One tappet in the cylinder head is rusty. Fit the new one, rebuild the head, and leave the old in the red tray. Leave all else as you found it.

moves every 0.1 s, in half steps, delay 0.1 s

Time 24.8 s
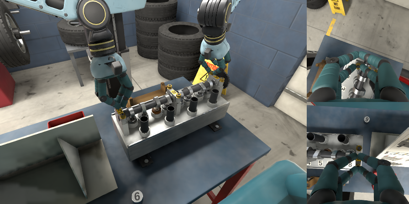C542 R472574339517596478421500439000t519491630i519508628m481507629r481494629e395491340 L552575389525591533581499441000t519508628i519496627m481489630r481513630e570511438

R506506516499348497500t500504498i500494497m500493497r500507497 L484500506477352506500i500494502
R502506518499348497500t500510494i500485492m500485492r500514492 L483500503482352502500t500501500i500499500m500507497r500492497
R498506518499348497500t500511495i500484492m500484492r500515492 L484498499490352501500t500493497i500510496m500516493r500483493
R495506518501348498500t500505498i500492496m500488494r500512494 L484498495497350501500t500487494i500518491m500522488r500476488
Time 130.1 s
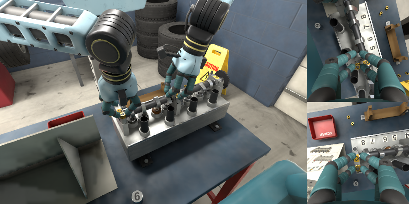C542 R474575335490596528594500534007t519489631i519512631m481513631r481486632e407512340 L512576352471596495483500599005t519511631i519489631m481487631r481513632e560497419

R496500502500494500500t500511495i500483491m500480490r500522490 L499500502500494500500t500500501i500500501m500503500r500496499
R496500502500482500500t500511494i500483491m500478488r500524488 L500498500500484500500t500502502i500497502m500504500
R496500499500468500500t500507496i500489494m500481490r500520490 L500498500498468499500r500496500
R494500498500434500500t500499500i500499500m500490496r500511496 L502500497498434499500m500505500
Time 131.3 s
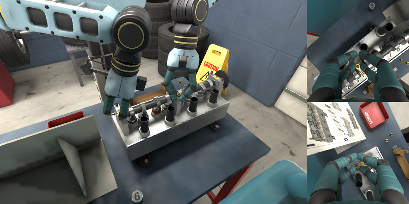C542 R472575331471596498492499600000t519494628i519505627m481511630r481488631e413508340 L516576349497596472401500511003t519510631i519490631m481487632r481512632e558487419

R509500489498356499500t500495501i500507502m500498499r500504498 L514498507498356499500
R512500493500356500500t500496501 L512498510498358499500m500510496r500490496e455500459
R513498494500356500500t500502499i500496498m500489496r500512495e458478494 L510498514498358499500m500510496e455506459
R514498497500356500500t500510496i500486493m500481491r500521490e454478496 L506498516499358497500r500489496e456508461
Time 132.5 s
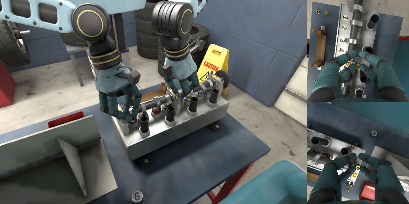C542 R479575329523596484442500418005t519488630i519510629m481513631r481488631e393501340 L519576355521596520567500426003t519510631i519490631m481488632r481512632e543491405

R500500519501356498500t500505498i500494498m500490496r500512495 L485498509500358500500r500486494
R497500519501356498500t500504499i500494498m500489496r500513495e513512499 L482498505500360500500m500514494
R495500518503356499500e527512496 L484498502500360500500r500485494
R492500516503356499500t500501500i500499500m500491497r500509496e537512495 L484498499500358500500m500515494e529496521
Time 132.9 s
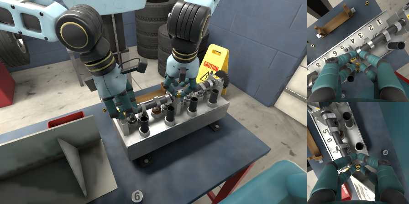C542 R480575332528596505520500402000t519492628i519506627m481512630r481489630e391503340 L516576357501596529600500497003t519510631i519490631m481488632r481512632e545493406

R488500514503360499500t500497501i500504502m500497499r500504498e545518496 L486498496500362500500r500485493
R491500511503396499500r500504499e537514498 L491498496501398503500m500516493r500484493
R495502508503440499500t500499501i500501501m500494498r500507498e524510499 L494498498501442503500
Rt500505498i500493497m500487495r500514494e513500499 Lr500484493
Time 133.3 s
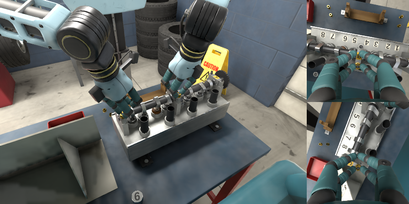C542 R478575334516596523582500443002t519490629i519508629m481512630r481488631e396504339 L513576356481596522575500566003t519510631i519490631m481488632r481512632e550491409

Rt500506498i500491496m500486494r500515493 Lr500483493
Rt500506498i500491496m500485494r500516493 Lm500517492
Rt500503499i500495498m500487495r500514494 Lr500483492
Rt500497501i500505502m500497499r500504499 Lm500518492
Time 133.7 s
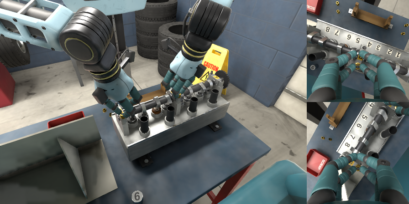C542 R478575335514596525588500452000t519493629i519505628m481512630r481489630e397504339 L513575356478596520568500573003t519510631i519490631m481488632r481512632e551492410

Rt500496501m500498499r500503499 Lt500508500i500491500m500509493r500491493
Rt500494502i500507502m500501500r500499500 Lm500508493r500492493
R501500503500504500500t500492502i500509502m500504501r500496500 Lt500507500i500493500m500507494r500493494
Rt500492501i500509502m500505501r500494500 L501498503498502499500m500506495r500494495
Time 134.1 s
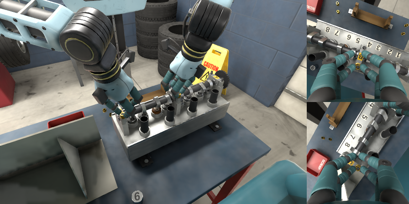C542 R478575335514596525588500452006t519488630i519511630m481513630r481487631e397504339 L513576356478595520568500573017t519517631i519483631m481488630r481513630e551492410

R499498502500504500500m500505501r500494500 L501494503498504499500m500505496r500495496
R499494502500506500500t500498500r500496500 L501492503498506499500m500504497r500496497
R499492502500514500500r500499500 L501490503500514500500m500503499r500497499
R503488499500532500500 L501490506500530500500m500501500r500499500
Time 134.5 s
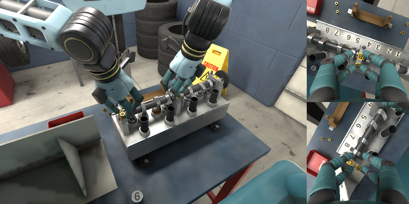C542 R478575335514596525586500450020t519482631i519518631m481518631r481481631e397504339 L513575356479596520570500572020t519518631i519482631m481489627r481511627e551492410

R506488499500558500500 L506490506500558500500m500497502r500503503
R508488496500592500500 L509490508500592500500m500493504r500507504
R505492492500618500500 L512492508501618498500m500493504r500507504
R505494489501634498500 L513494506501634498500r500505502
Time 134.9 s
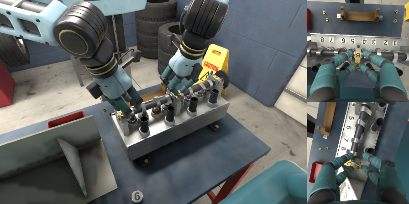C542 R479573334522596518563500423020t519482631i519518631m481518631r481482631e394503339 L514574356487596526590501543020t519518631i519482631m481486629r481514630e549492409

R503496488499640497500 L514496504501638498500m500497501r500503501
R502496487499640497500 L514498500500640500500e473490482
R500498488500640500500 L516500498500642500500
R498498489500642500500 L515500495498642499500
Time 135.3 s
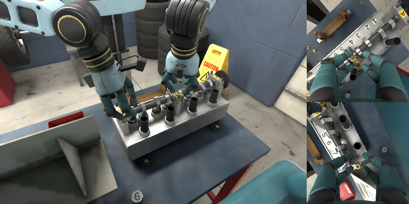C542 R479573331529596497491500400020t519482631i519518631m481518631r481482631e390501340 L517573357509596528594501467020t519518631i519482631m481482631r481518631e544492406

R494500491500642500500 L513500492499642497500
R491498492498644499500 L509498489499640497500
R488498492498642499500 L508498488501640498500
R487498494498642499500e553500496 L503498488500640500500
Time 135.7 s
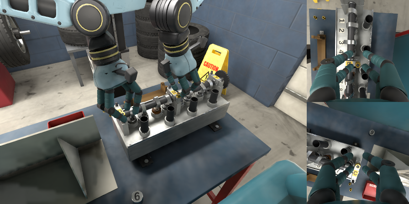C542 R478573328518596478422500437020t519482631i519518631m481518631r481482631e393499340 L520573354526596512542500409020t519518631i519482631m481482631r481518631e544489405

R485498497497642501500 L502498487500642500500e526484522
R484498502497642501500 L499498487500642500500e530482527
R485498505499642502500 L493498488500642500500e534482532
R485500509499642502500 L490498489500640500500
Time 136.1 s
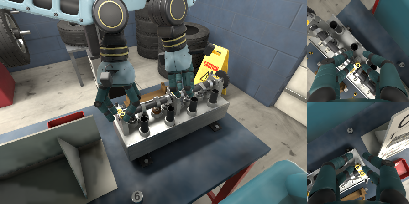C542 R475573327497596471401501512020t519482631i519518631m481518631r481482631e402499339 L520573351527596490464501407020t519518631i519482631m481482631r481518631e548486409

R485498512499642502500 L487498491500640500500
R487498516499642502500 L487500494500640500500
R490498515499642502500 L485500497499642502500
R493500517500642500500 L484500499499642502500
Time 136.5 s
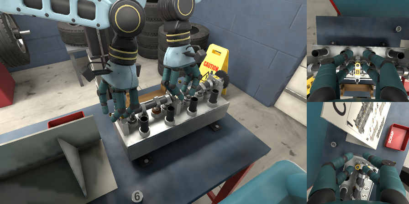C542 R472573329477596482439500580020t519482631i519518631m481518631r481482631e410502339 L518573349512596474408501460020t519518631i519482631m481482631r481518631e554485415

R495500518500642500500 L484498502499642502500e532520531
R497500519500642500500 L485498505499642502500
R501500517500642500500 L484500506499642502500
R503504517502642501500 L486502510499640502500
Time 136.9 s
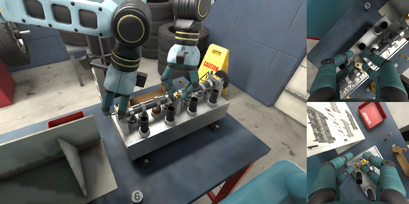C542 R472573332472596504515500599020t519482631i519518631m481518631r481482631e413505340 L515573349489596474408500538020t519518631i519482631m481482631r481518631e560487420

R506508513502634501500 L487508513499634502500
R507512512502618501500 L491512513499620502500
R506512509500594500500 L492512512499598502500
R504508508500564500500 L495510508499566502500
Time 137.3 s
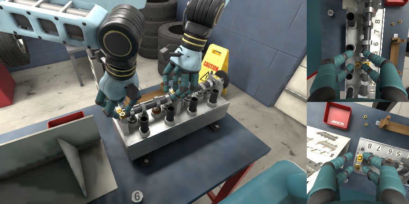C542 R473574334481596523578500563020t519482631i519518631m481518631r481482631e410509340 L513575351474596488457500590020t519518631i519482631m481482631r481518631e562495421

R501504506500538500500 L496506507500538500500
L497502505500518500500
hold
hold
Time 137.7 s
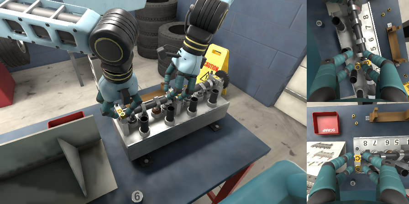C542 R474575335487596526590500544020t519482631i519518631m481518631r481482631e408510340 L512576352471596494479500598020t519518631i519482631m481482631r481518631e561498420

R499500502
hold
Rt500504500i500495500m500495500r500504500 Lt500495500i500505500m500505500r500495500
Ri500494500m500494500 L501500503500498500500t500494500
Rt500505500r500505500 L501500503500496500500t500494500i500505500m500505500r500494500
Rt500505500i500495500m500495500r500505500 Lt500495500i500505500m500505500r500495500
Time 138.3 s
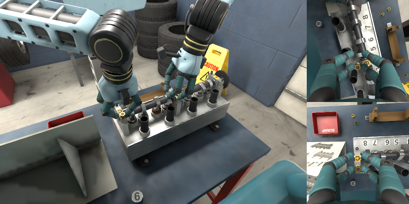C542 R474575335487596526590500544017t519484631i519517631m481517631r481483631e408510340 L512576352471596494479500598016t519516631i519484631m481484631r481516631e561498420

Rm500499500r500505500 Lt500496498i500505498m500506498r500494498
R499498502500498500500t500502499i500495498m500494497r500504498 L499498502500498500500t500493496i500512495m500513494r500487494
Rt500506496i500488494m500486493r500512494 Lt500499500i500501500m500504499r500497499
R499500502500496500500t500510495i500482491m500479490r500518491 L499498502500496500500t500502502
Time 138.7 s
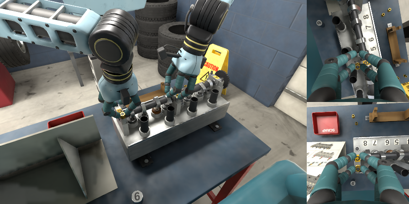C542 R474575335487596526590500544005t519489631i519510631m481513632r481487631e408510340 L512576352471596494477500597001t519508630i519491630m481487631r481512631e561498420

R499498502500494500500t500510495i500483491m500478489r500520490 L499498502498494499500m500504500r500497500
R497498501500484500500t500507497i500489494m500480491r500518491 L500498500498482499500m500505499r500496499e498488499
R496498499498468499500t500499500i500499499m500490496r500508496 L500500500500468500500m500506499r500495499
R492498497498436499500t500495502i500505502m500496499r500502499 L503500495500436500500
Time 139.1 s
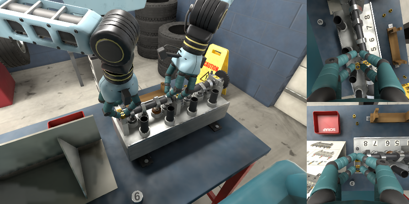C542 R474575335486595526588500548000t519493628i519504628m481511631r481488630e408510340 L512576352472596492473500596004t519510631i519490631m481487632r481513632e561497420

R492498495498402499500i500505501 L504500493500402500500m500507498r500494498
R489498491500376500500t500499500i500501500m500493497r500506498e532482502 L508498491500378500500r500494498
R492498487499366502500t500507497i500490495m500484493r500515494 L510498492499366502500r500493498
R494498487499362502500t500513493i500482490m500476487r500523488 L513498494499362502500m500508497
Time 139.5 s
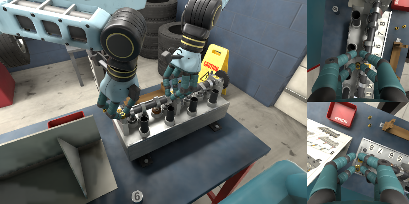C542 R472575334477596517557500582003t519488630i519508629m481512631r481486631e411509340 L513576350479596481433500575004t519510632i519490631m481487632r481513632e561493421

R497498486499360502500t500511495m500477488r500522489 L514498497499360502500r500492498
R502498487500360500500t500504499i500494497m500484493r500514494 L514500500498358499500r500491497
R504498486500360500500t500497502i500504502m500494498r500505499 L515500503498358499500m500509496e462480463
R508498488500360500500t500495502i500506502m500496499r500503499 L514498504498358499500r500490496e460486462
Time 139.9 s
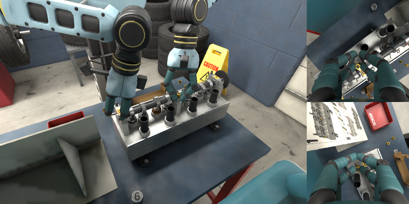C542 R472575330471596495483500598000t519492628i519503627m481511631r481488630e413506340 L516576349498596472400500506004t519510632i519490631m481488632r481513632e558487419

R509498489500360500500r500503499 L513498509498360499500e457492460
R512498493500360500500t500503498i500496498m500488495r500511495 L511500512498360499500m500510496r500489496
R513498494500360500500t500510495i500486493m500480490r500519491 L510500514498360499500
R516498498500360500500t500512494i500482490m500476487r500523488e454482496 L506498516500358500500r500488495
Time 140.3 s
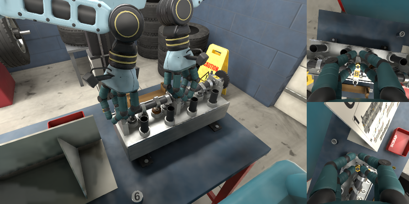C542 R473575328484596476418500557003t519489630i519508629m481512631r481487631e408503339 L519576350519596479425500433004t519510632i519490631m481488632r481513632e552485413

R516498501498360499500t500507497i500489494m500480490r500519491e451482499 L505498518500358500500m500511496
R516498505498360499500t500500501i500499500m500490496r500510496 L502498518500360500500m500511495
R515498510500360500500t500495502i500506503m500497499r500503499 L500500519501360498500m500512495r500488494
R514498512500360500500r500503499 L495498518501360498500r500487494
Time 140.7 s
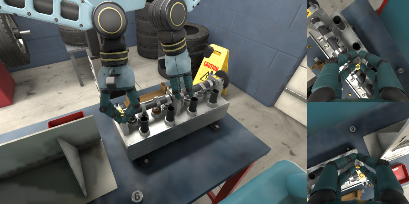C542 R476575327505596472402500481000t519492628i519503627m481511631r481488630e400500339 L520576353529596499496500400004t519510632i519490631m481488632r481512632e546488407

R513498513500360500500 L492500519501360498500
R509498515501360498500t500504499i500495498m500488495r500511496 L489498517500362500500m500513494r500487494
R507498519501360498500t500511496i500485492m500479490r500519491 L488498514500362500500r500486494e494516494
R504498519501360498500t500513494i500482490m500476487r500522488 L486498510500362500500m500514494
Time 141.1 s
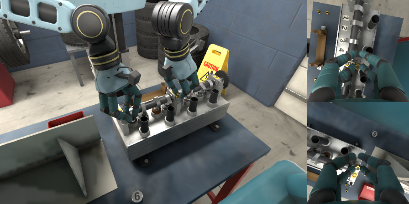C542 R479575329523596484444500417003t519488630i519508629m481512631r481487631e393500340 L519576355521596520568500427004t519510632i519490631m481488632r481512632e544492405

R500498519501360498500t500507496i500489493m500479489r500519490 L485498509500360500500r500485494
R497498519501358498500t500500499i500499499m500489495r500509496 L484498506500360500500
R495498518501358498500t500495502i500506502m500496498r500502499 L484498502500360500500r500484493
R492498516501358498500i500506502e537510495 L484498499500360500500m500515494
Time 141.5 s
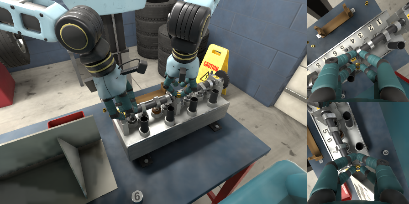C542 R480575332528596506520500402000t519492628i519503627m481512631r481488630e391502340 L516576357501596529600500497004t519510632i519490631m481488631r481512632e545493406

R490498515501364498500i500505502 L485498497500366500500
R492496512501398498500t500504498i500495498m500487495r500510496 L489498498499400502500r500483493
Rt500511495i500485493m500479490r500519491
R497498505500476500500t500512494i500482491m500476488r500522489 Lm500516493r500483493
